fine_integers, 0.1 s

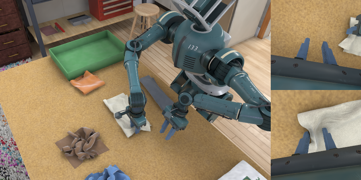R 476 127 14, 0 -7 -100, 1 -100 7, 34. L 407 273 89, 42 -1 -91, -1 -100 1, 32. Base. Camera 871 787 999, -37 -62 -69, -86 51 1
47573,12661,1393,30711,209,-54,3385,40654,27324,8924,30609,-52,6665,3229,0,0,0

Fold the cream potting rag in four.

47574,12182,1191,30537,74,-60,3085,40671,27308,8932,30613,-53,6664,3229,1,9,2
